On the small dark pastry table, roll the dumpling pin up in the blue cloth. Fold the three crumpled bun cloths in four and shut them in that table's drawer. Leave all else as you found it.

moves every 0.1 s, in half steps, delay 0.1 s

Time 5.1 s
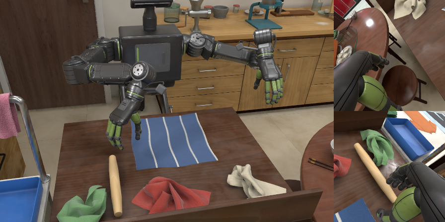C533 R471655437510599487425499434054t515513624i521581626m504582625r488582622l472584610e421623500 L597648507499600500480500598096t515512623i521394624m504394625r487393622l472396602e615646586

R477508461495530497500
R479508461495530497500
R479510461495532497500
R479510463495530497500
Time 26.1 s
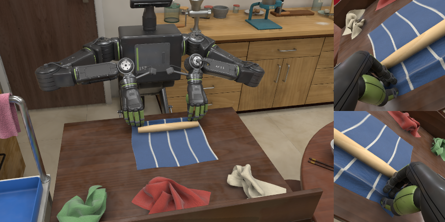C533 R476676495510600500520498402006t516536625i521558625m504556625r487555622l472557609e390634510 L528675504492600496480503598006t515467625i521449626m504444625r488446622l472445609e598650550

R500504498t499505500i500495500m500495500r500494500 L503506496t500497499m500505500r500505500
R500504500t499503500i500495500m500496500r500495500l500495500 L500506498m500506500r500504500
R500506500t499500499i500493499m500495500 Lt500495499i500502500m500501500l501501500
Ri500492499 Lt501482495i499507497m500502498
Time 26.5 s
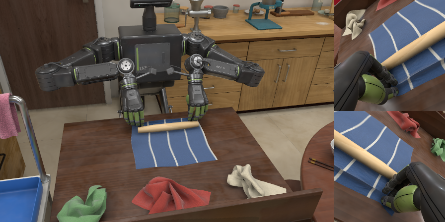C533 R476675494510600499520497402000t516538626i521555626m504551626r487548622l472551609e390634510 L528675503492600496480503598001t515466625i521451625m504450626r487452622l472450609e598650550

Rt500510497i500495498m500498499 Lt502471489i498513494m501504496
R498506502t501523493i499491496m500497498 Lt504464484i497517492m501507496
Rt503534486i498486493m501494496
Rt503537483i498484492m501491495 Lt505468485
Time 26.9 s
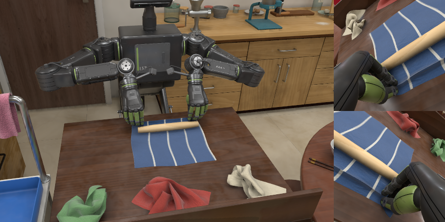C533 R476675494510600499520497402000t516536625i521550625m504549626r487547622l472549609e390634510 L528675503492600496480503598000t514461624i522452625m505454622r488453622l473451609e598650550

hold
L500502502t505475487
hold
hold
